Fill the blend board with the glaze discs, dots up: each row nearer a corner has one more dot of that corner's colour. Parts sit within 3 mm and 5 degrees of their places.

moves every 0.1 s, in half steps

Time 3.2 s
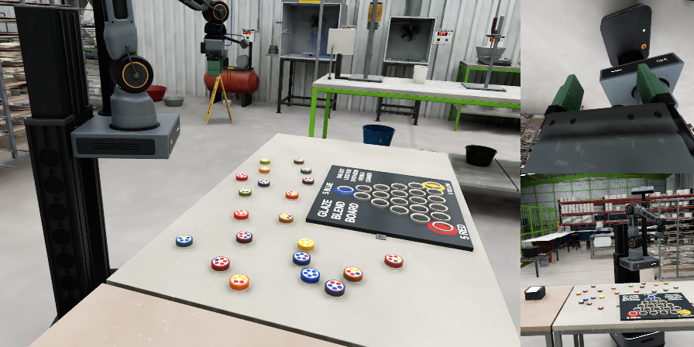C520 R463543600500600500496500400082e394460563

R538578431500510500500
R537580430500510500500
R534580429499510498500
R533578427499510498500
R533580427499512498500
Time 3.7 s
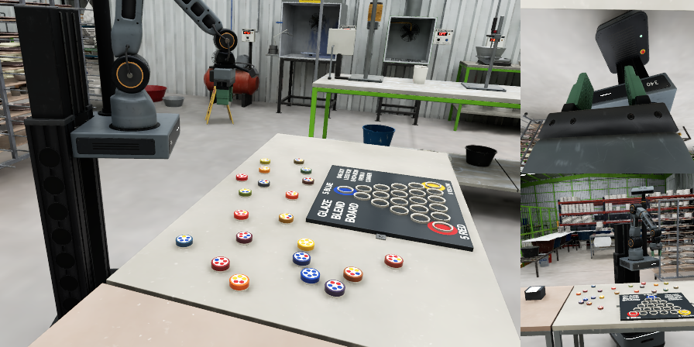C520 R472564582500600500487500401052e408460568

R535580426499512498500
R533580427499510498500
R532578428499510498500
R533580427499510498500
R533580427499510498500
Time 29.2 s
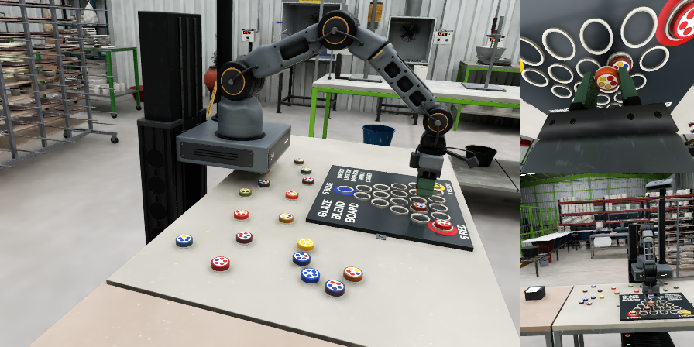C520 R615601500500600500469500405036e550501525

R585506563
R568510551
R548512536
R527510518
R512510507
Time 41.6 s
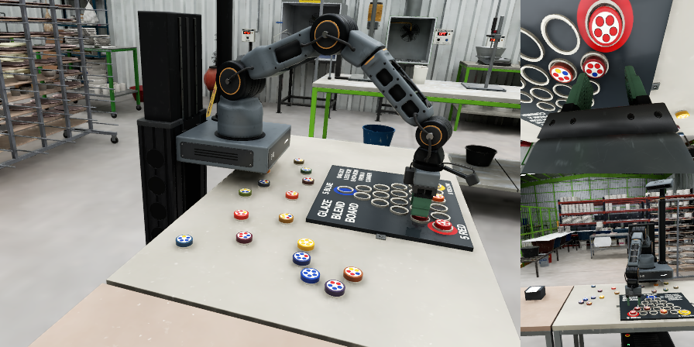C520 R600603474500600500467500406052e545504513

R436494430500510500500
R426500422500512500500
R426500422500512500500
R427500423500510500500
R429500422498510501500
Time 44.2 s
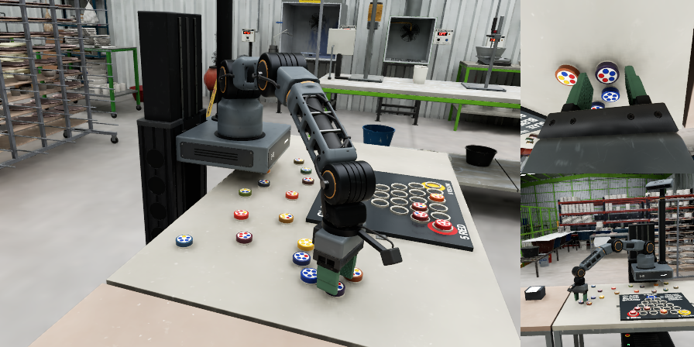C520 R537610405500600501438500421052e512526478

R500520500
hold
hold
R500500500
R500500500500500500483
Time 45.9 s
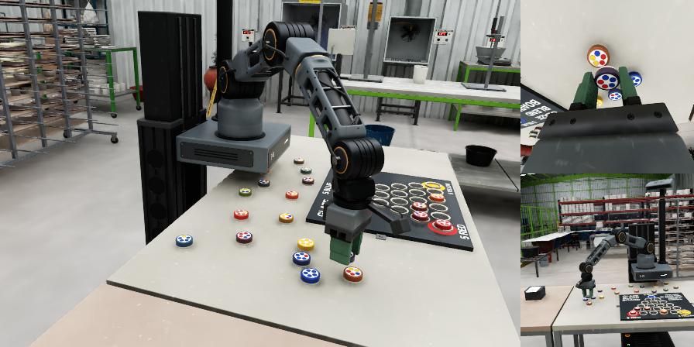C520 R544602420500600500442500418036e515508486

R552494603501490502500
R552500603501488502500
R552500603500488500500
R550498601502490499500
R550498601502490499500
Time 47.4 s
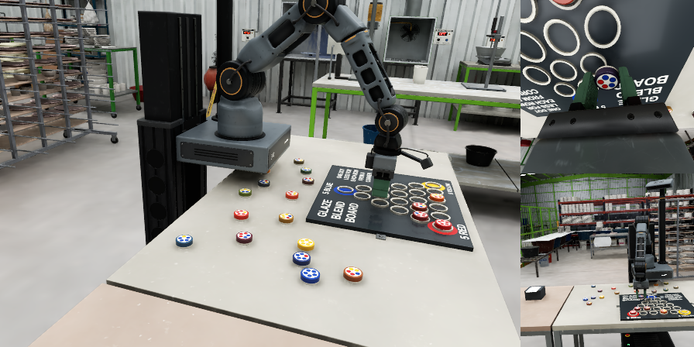C520 R584602497499600499468499405037e538486523

R514512529
R508510512
hold
hold
hold
R500510500
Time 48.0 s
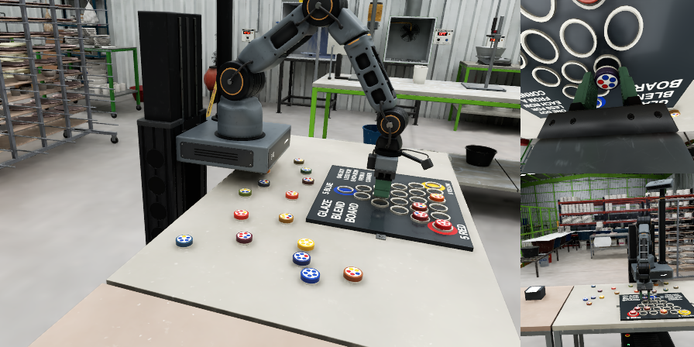C520 R586604501500600500469500405037e539488525

R500520500
R500524500
R499520498
R499514498
R500512500500500500510
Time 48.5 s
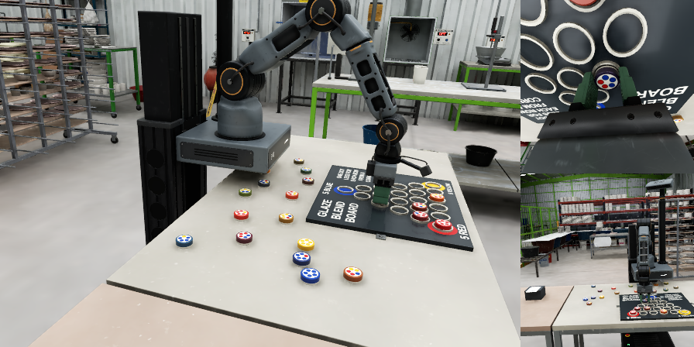C520 R586609501500600500469500405037e542491523

R500506500500500500506
hold
hold
hold
hold
hold
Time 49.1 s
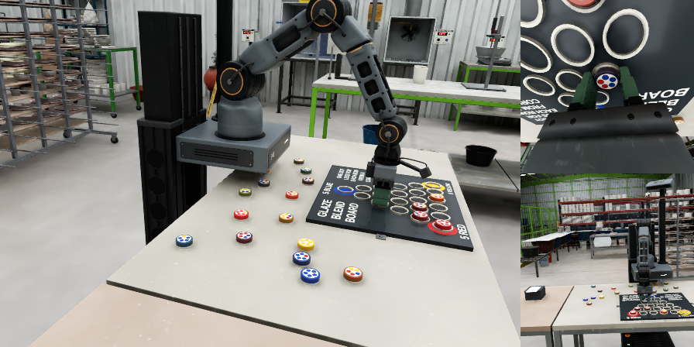C520 R586610501500600500469500405043e542491523

hold
hold
hold
R497486499500500500509
R493470497
R475464488
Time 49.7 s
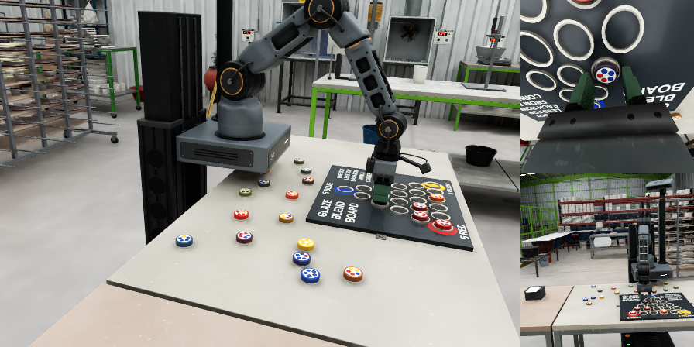C520 R585606501500600500469500405050e540489524

R455470479
R428482468
R410494459
R401500456
R401500456
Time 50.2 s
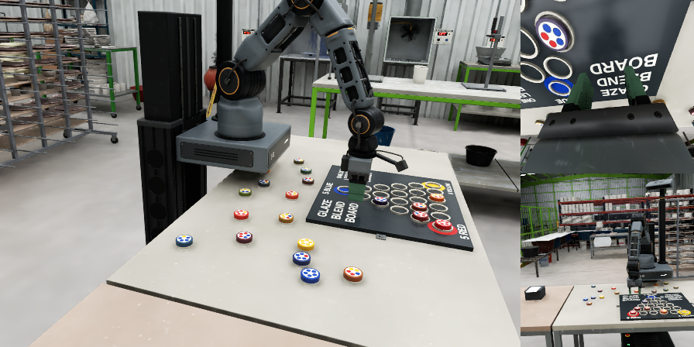C520 R566603492500600501469501405052e530482519

R401498456
R400500454
R400500454
R401500456498500501500
R402500454
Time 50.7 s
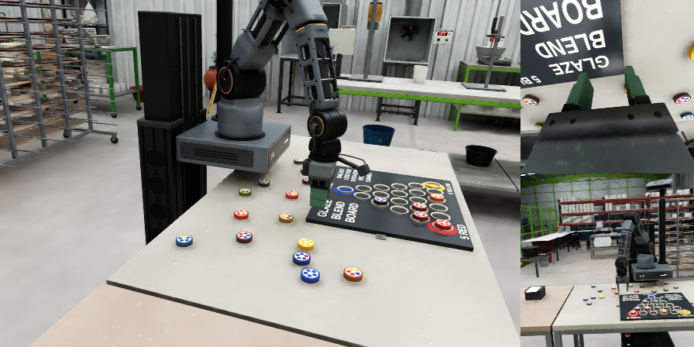C520 R538603479500600500469500405052e516478512

R400500454
R400500454
R401500453
R401500453
R401500453
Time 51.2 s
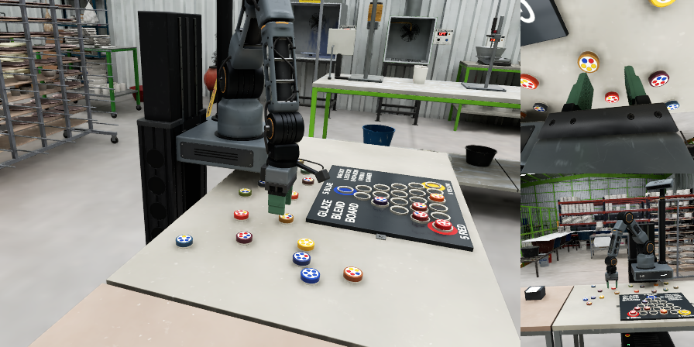C520 R512603468500600500469500405052e502478505

R401500453
R401500453500500500500
R400500454
R399500452
R400500451
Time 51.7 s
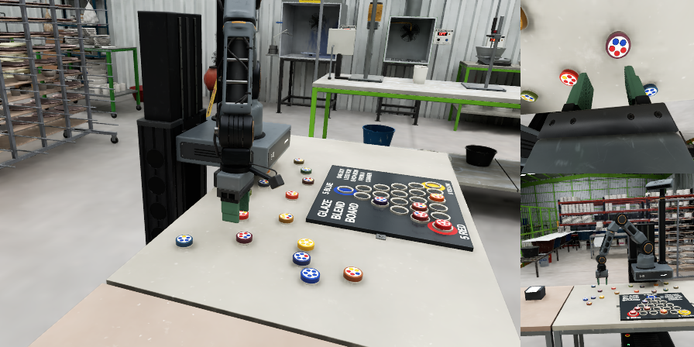C520 R485603456501600500469501405052e487480499

R401502453
R402506454
R409510457
R428514464498500501500
R447516475
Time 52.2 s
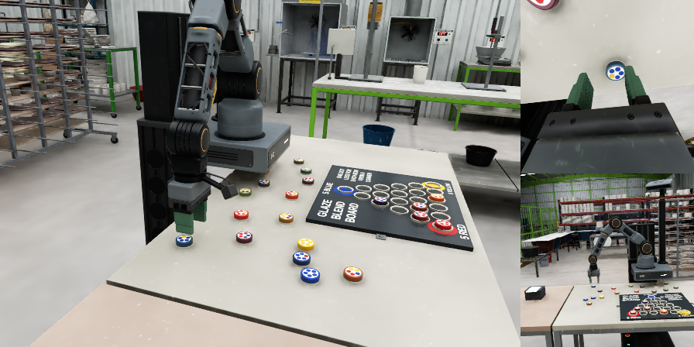C520 R463605445501600500469500405052e474486494

R471516486
R488514493
R498508497
hold
hold
hold
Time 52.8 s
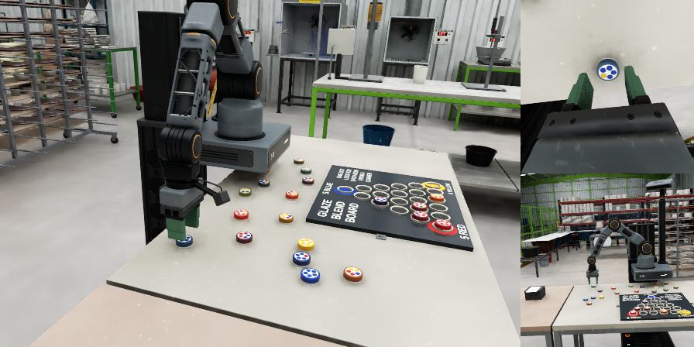C520 R460607444500600500469500405052e472489492

R502514499
R502526499500500500491
R500528500
R500520500
R499512498
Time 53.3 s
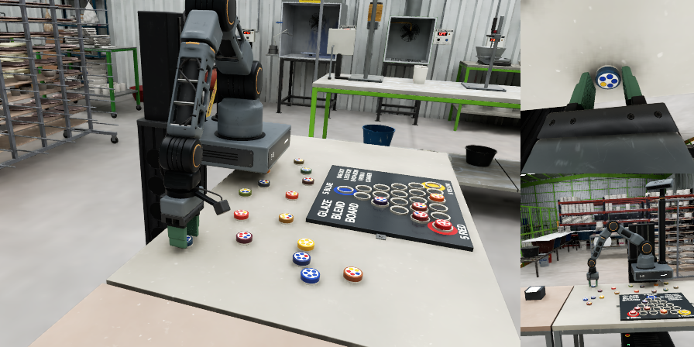C520 R460613444500600500469500405043e471492490

hold
R500500500
R501498502500500500483
hold
R500500500
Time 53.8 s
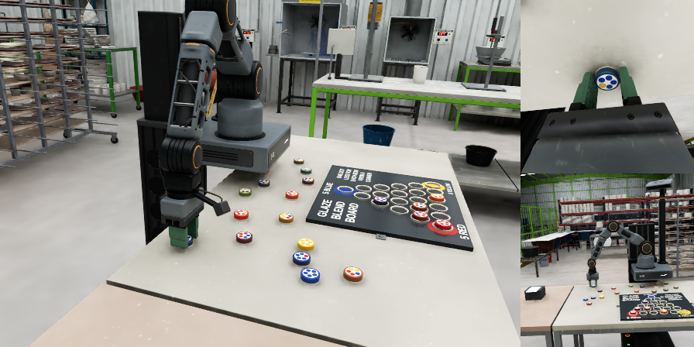C520 R460613444500600500469500405037e471493489

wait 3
R501484502
R508468504
R524456515
R544456531
R567460547
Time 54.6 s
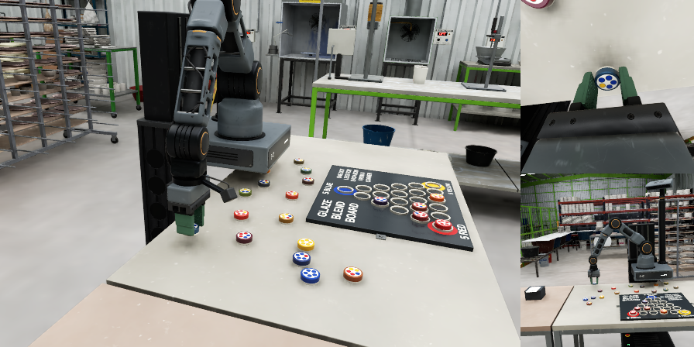C520 R465605447500600500469500405037e475486494

R584468557
R593482563
R595494567
R595498567
R596498566
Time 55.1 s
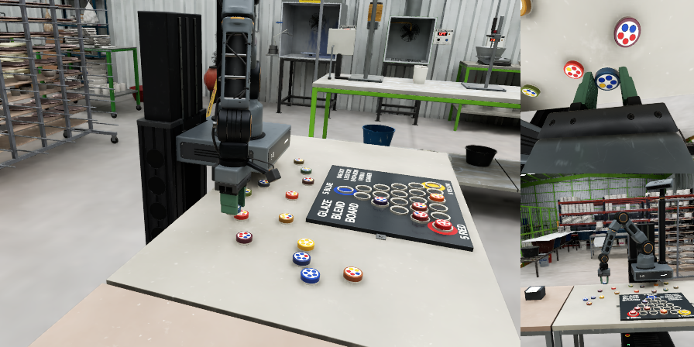C520 R489601463500600499469499405037e488476503

R596500566
R596500566
R598500567
R598500567
R596500566
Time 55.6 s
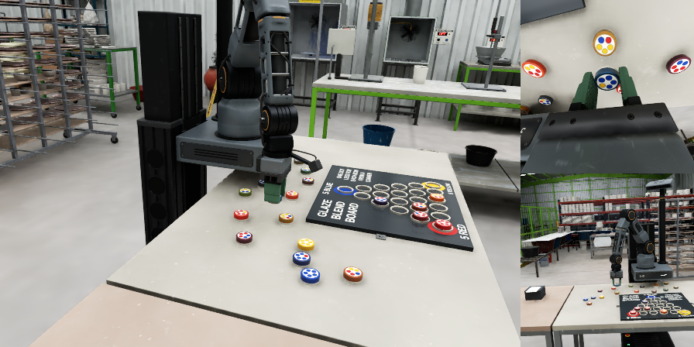C520 R514601480500600499469499405037e502473511

R595500564
R596500566
R598500567
R599500566
R598500564
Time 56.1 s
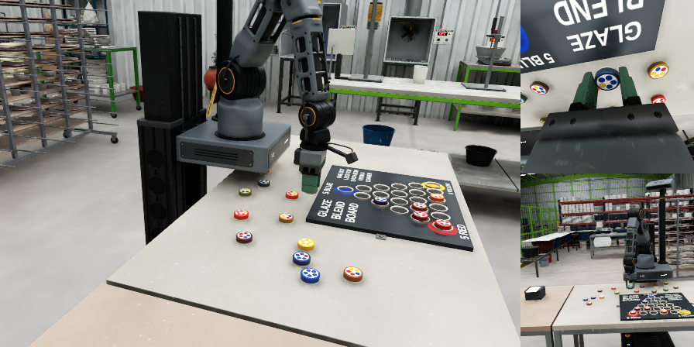C520 R539601498500600499469499405037e516473521

R598500564
R598500564
R598502564
R599502566
R596504566
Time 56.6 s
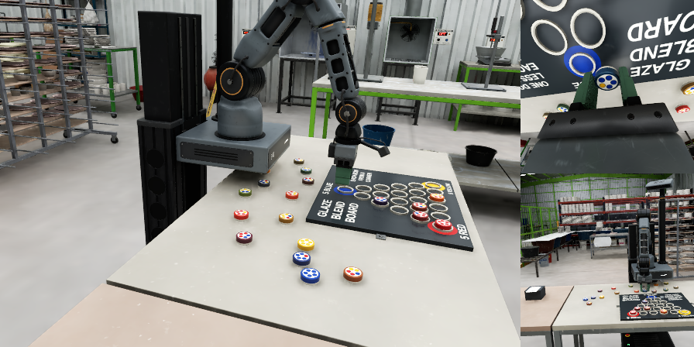C520 R564601515500600499469499405037e529476531

R590506560
R574510549
R554512534
R532512519
R513510508
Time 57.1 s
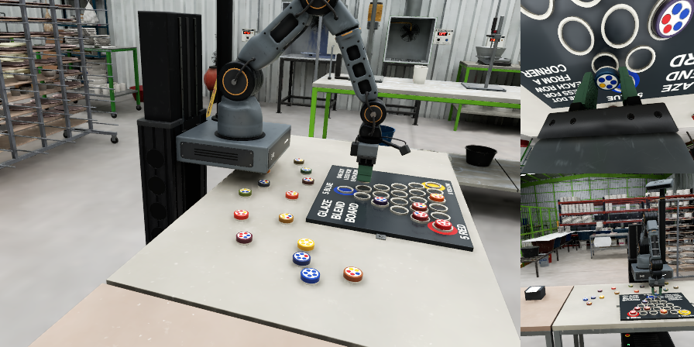C520 R580603526500600500469500405037e538481538

hold
R502502499
hold
hold
R500510500
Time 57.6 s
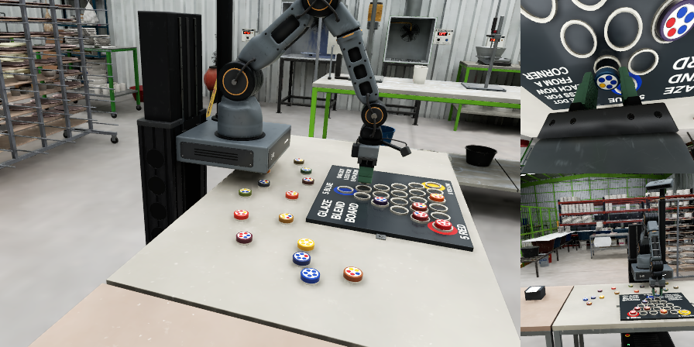C520 R581604526501600500469500405037e539482538

R499522498
R499524498
R500520500
R500514500
R500512500500500500510
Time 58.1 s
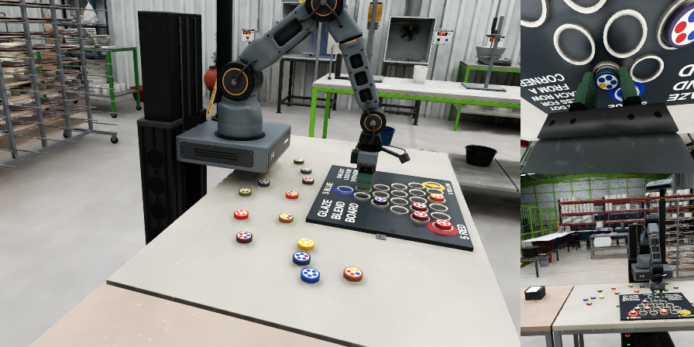C520 R581609526501600500469500405037e542485537

R500506500501500502506
hold
R500500500500500500500
hold
hold
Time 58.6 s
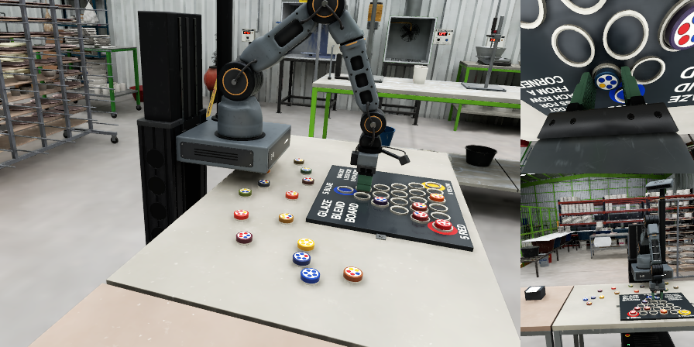C520 R581610526500600500469500405043e542486536

hold
hold
R498484501500502500509
R493470504
R481464518500508500500
R466470532500516500500
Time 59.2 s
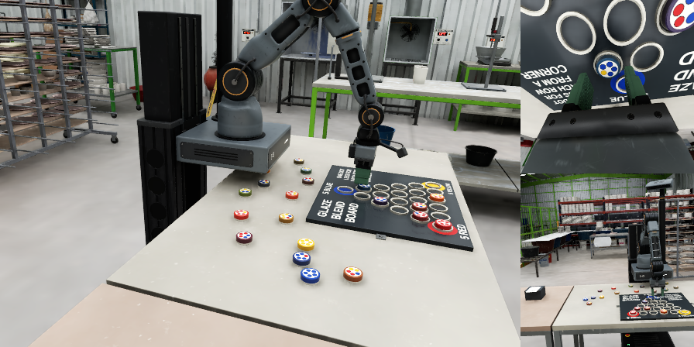C520 R579605527500600500467500406052e539482538

R447482547500526500500
R433494559500534500500
R428500565501536502500
R430504561501534502500
R444508549500528500500
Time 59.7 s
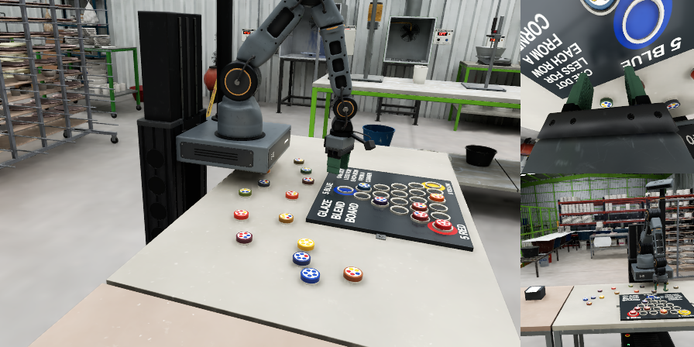C520 R561604543500600500440500420052e532475546

R458510535500520500500
R477510520500510500500
R491508508501504502500
R498506501
R500502500
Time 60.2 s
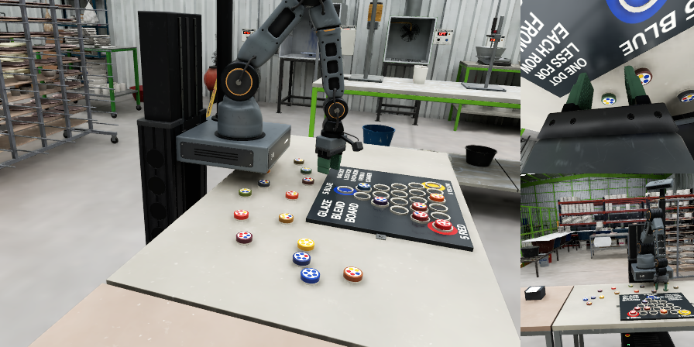C520 R557606547500600500434500425052e532475549

hold
hold
B497500505
B487500516
B474499533
B461498550
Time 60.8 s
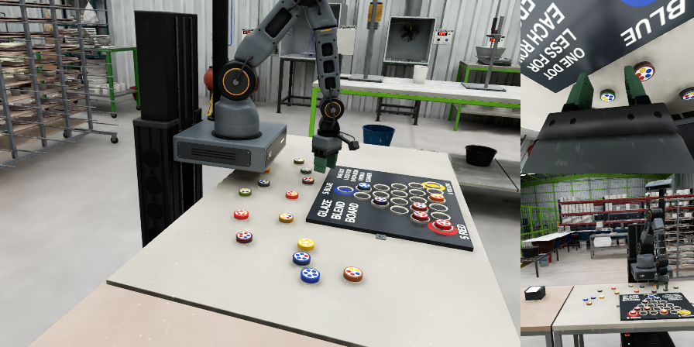C520 R553606552500600500437500422052e528475553

B451497563
B444496569
R498500501 B441496572
B442496569
B447497562
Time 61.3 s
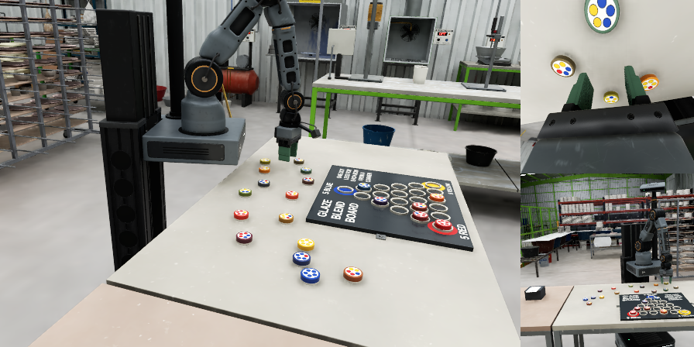C520 R523606577500600500458500409052e499475572

B456498553
R502500499 B467498539
B481499523
R503500498
hold
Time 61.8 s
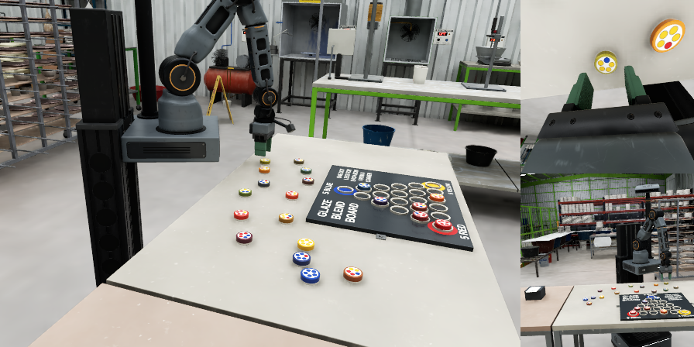C520 R506606587500600500470500405052e482475578

hold
hold
hold
hold
R504522499 B500500500
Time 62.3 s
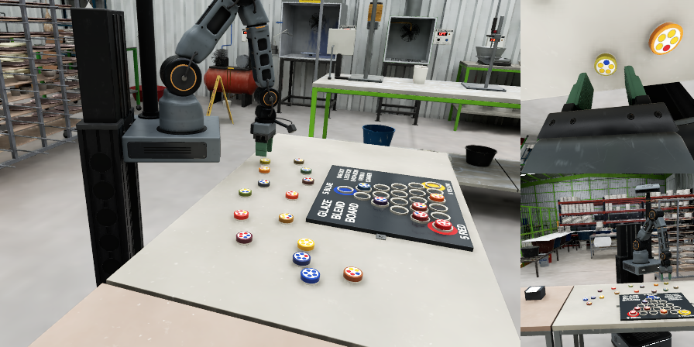C520 R506606586500600500469500405052e483475578

R509540499500500500491
R507540500
R503524501
R500510500
R500504500
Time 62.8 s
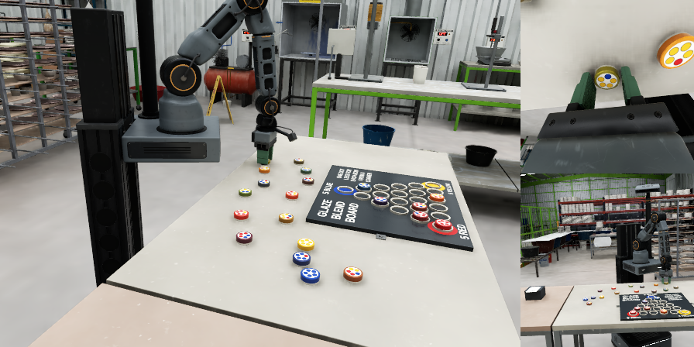C520 R507613586500600500469500405043e489481580

hold
R499500498500500500483
hold
hold
hold
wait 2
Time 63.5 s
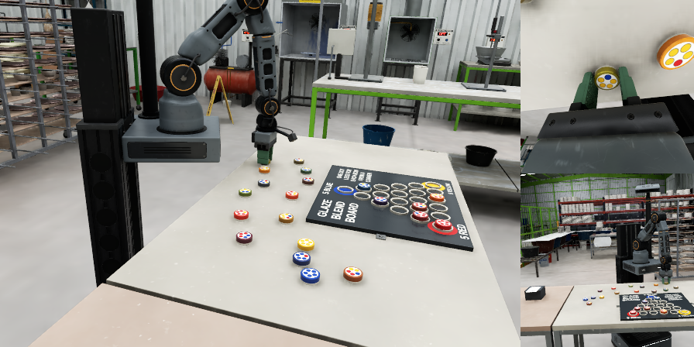C520 R508613586500600500469500405036e490481580

R502482499
R504464499
R514450496
R521448491
R517466493
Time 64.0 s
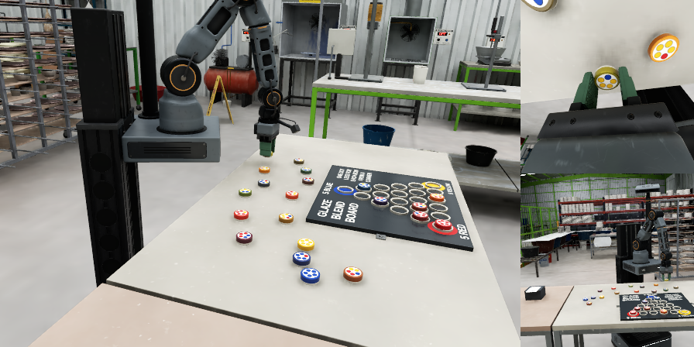C520 R510604585500600500469500405036e483475576

R506486498
hold
R500500500
B501500499
B509500493
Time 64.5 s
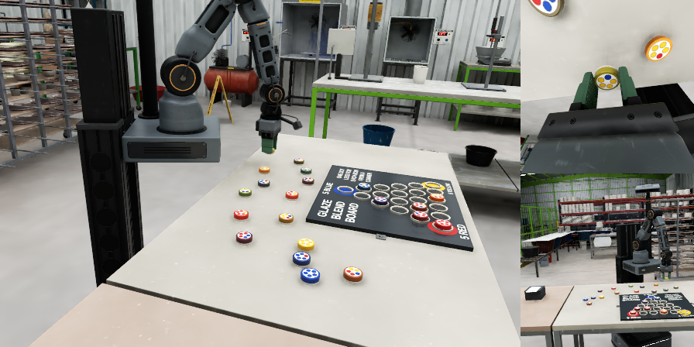C520 R511602585500600500469500405036e482474576

B524500481
B539499468
R506502498 B550498460
B554498457
B552498461
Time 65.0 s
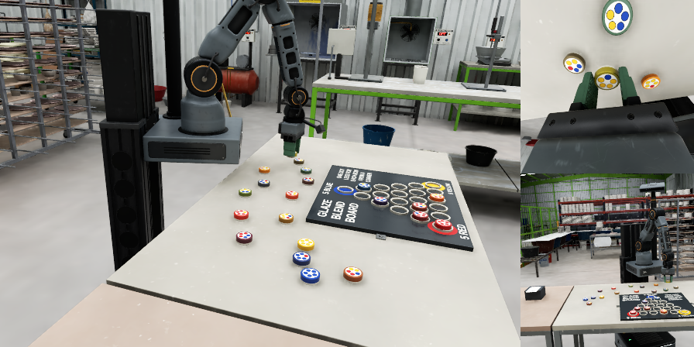C520 R533602576500600500459500409036e503474570

B541499468
B526499480
hold
R497498502
hold
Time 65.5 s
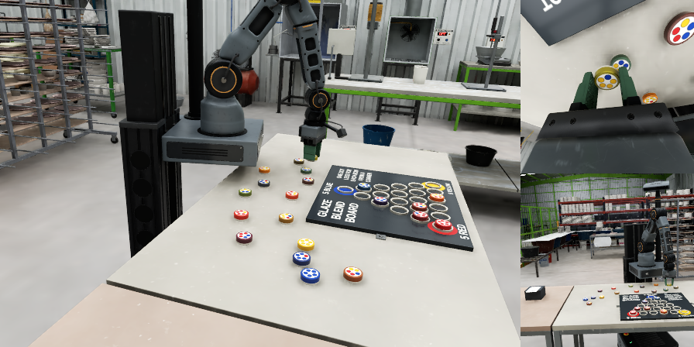C520 R546603570500600500453500412036e516474566

hold
hold
hold
R514494493 B500500500
R535490484500498500500
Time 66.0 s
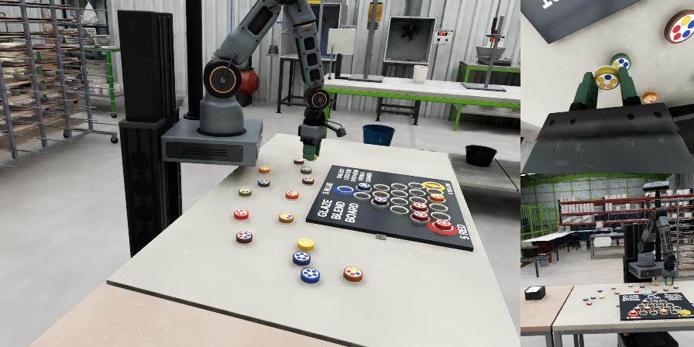C520 R547602569500600500453500412036e515474566

R560492475500496500500
R579498467500494500500
R592500461500494500500
R595500458500494500500
R597500457499494498500
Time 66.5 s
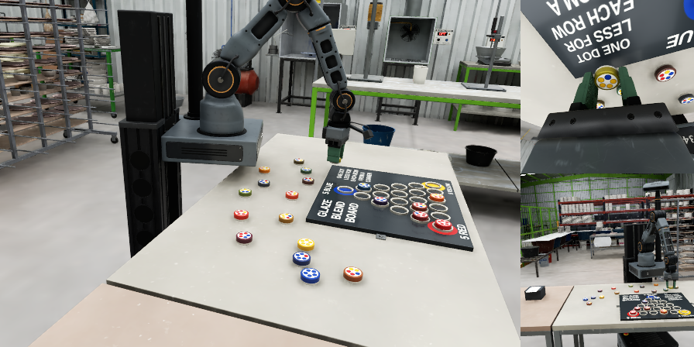C520 R567601561499600500457500410036e523479560

R597500457499494498500
R597500457499494498500
R597500457500494500500
R598500459500494500500
R598500459501494497500
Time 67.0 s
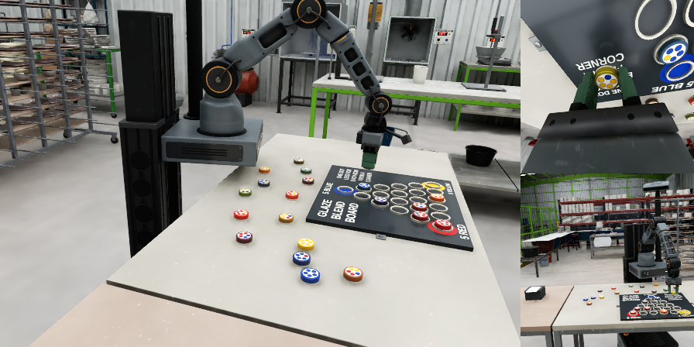C520 R589601551499600500462500408036e533491555

R597500457501494497500
R597502457499494498500
R593504460499494498500
R588506463500494500500
R572508471502494499500
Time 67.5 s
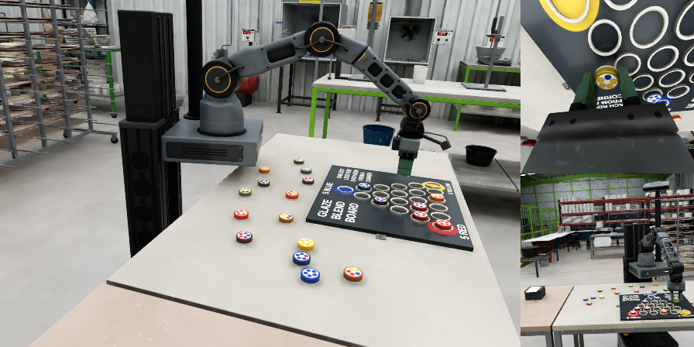C520 R614602540499600500467500406036e544510550

R553512479
R530510487
R513508494499500498500
R503504498
hold
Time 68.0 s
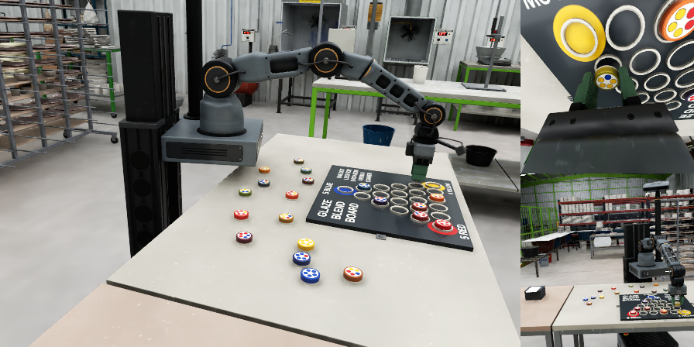C520 R624604536500600500469500405036e547521548

hold
hold
R499508498
R498518497
R498522497
R500520500
